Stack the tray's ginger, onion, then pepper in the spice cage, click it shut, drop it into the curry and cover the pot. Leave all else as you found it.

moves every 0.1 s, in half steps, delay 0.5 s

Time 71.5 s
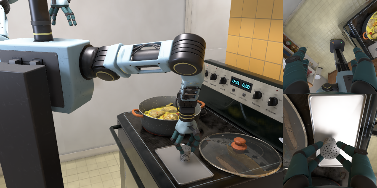C520 R541644467500600500405500469030t519476630i519523630m481523630r481477630e528537412 L396523576500600500594500466112t519566631i519434631m481434631r481566631e343497529

R499474498i502477491m502477491r502524490
Ri502477491m502477491r502524490
R498494499i502477491m502477491r502524490
Ri502477491m502477491r502524490
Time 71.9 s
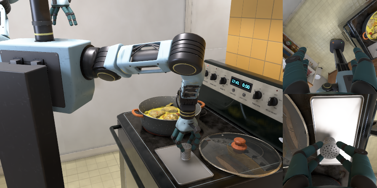C520 R541640467500600500405500469030t519476630i519523630m481523630r481477630e526535410 L396523575500600500594500466112t519566631i519434631m481434631r481566631e342497529

Ri502477491m502477491r502524490
Ri502477491m502477491r502524490
R495486504i502477491m502477491r502524490
R491466513i502477491m502477491r502524490
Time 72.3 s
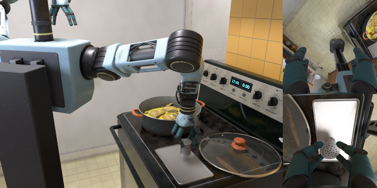C520 R541636467500600500405500469030t519476630i519523630m481523630r481477630e525534409 L396523575500600500594500466112t519566631i519434631m481434631r481566631e342497529

R487438527i502477491m502477491r502524490
R482414539i502477491m502477491r502524490
R476402555i502477491m502477491r502524490
R470400569i502477491m502477491r502524490
